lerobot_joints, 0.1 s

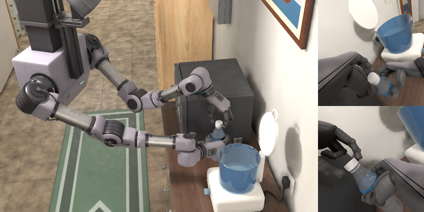R joints 48 -18 37 66 -42 -1, 689 151 122, -7 97 -23, 100 7 0, 48, tips 15 13 124, 23 75 125, 5 76 125, -14 78 122, -34 74 108. L joints 48 -14 75 -8 -87 -4, 688 144 207, 0 -1 -100, -99 16 0, 41, tips 15 -19 124, 23 -75 125, 5 -75 125, -11 -40 66, -27 -38 59. Torso joints 564. Base. Camera 961 -1220 1263, -31 76 -57, 94 34 -5
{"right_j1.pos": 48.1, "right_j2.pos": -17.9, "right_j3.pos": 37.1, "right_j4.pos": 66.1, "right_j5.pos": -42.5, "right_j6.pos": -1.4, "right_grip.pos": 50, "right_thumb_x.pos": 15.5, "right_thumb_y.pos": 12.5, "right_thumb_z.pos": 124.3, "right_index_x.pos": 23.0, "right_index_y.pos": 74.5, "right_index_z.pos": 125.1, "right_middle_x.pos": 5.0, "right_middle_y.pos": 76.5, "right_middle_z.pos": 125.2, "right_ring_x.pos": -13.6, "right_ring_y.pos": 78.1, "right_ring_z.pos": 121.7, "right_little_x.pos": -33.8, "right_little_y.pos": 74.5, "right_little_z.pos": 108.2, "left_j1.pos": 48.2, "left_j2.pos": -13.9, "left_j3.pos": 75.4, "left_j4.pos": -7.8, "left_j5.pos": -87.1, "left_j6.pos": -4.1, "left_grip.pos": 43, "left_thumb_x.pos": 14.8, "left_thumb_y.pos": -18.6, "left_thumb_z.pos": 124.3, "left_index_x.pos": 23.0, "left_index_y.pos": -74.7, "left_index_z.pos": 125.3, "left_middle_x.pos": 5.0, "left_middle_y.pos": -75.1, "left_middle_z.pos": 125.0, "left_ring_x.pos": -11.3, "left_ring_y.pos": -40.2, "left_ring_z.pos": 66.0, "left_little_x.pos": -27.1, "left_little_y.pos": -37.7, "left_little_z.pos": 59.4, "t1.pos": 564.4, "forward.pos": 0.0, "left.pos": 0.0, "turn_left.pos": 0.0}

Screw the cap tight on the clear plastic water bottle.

{"right_j1.pos": 48.1, "right_j2.pos": -17.9, "right_j3.pos": 37.1, "right_j4.pos": 66.1, "right_j5.pos": -42.4, "right_j6.pos": -1.3, "right_grip.pos": 35, "right_thumb_x.pos": 19.3, "right_thumb_y.pos": 58.1, "right_thumb_z.pos": 109.3, "right_index_x.pos": 22.0, "right_index_y.pos": 52.7, "right_index_z.pos": 119.3, "right_middle_x.pos": 5.0, "right_middle_y.pos": 63.0, "right_middle_z.pos": 121.1, "right_ring_x.pos": -13.6, "right_ring_y.pos": 71.5, "right_ring_z.pos": 120.8, "right_little_x.pos": -40.9, "right_little_y.pos": 70.6, "right_little_z.pos": 108.4, "left_j1.pos": 48.7, "left_j2.pos": -19.2, "left_j3.pos": 69.3, "left_j4.pos": -29.4, "left_j5.pos": -84.9, "left_j6.pos": 22.0, "left_grip.pos": 43, "left_thumb_x.pos": 14.7, "left_thumb_y.pos": -18.8, "left_thumb_z.pos": 124.3, "left_index_x.pos": 23.1, "left_index_y.pos": -74.8, "left_index_z.pos": 125.3, "left_middle_x.pos": 5.0, "left_middle_y.pos": -75.0, "left_middle_z.pos": 125.0, "left_ring_x.pos": -11.3, "left_ring_y.pos": -40.2, "left_ring_z.pos": 66.1, "left_little_x.pos": -27.3, "left_little_y.pos": -37.7, "left_little_z.pos": 59.5, "t1.pos": 564.5, "forward.pos": 0.0, "left.pos": -0.3, "turn_left.pos": 0.0}
